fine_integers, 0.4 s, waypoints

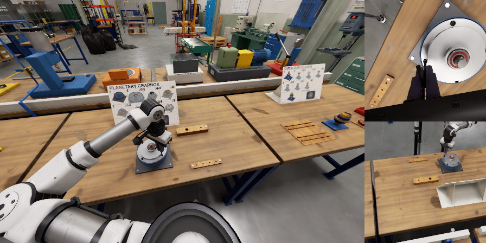R 561 164 131, 0 0 -100, 38 92 0, 5. Base. Camera 252 13 607, 72 12 -68, 16 -99 0
56111,16400,13069,-6110,-30804,72,457,0,0,0

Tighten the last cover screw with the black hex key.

56111,16400,14869,1199,-31393,92,0,30,-36,5
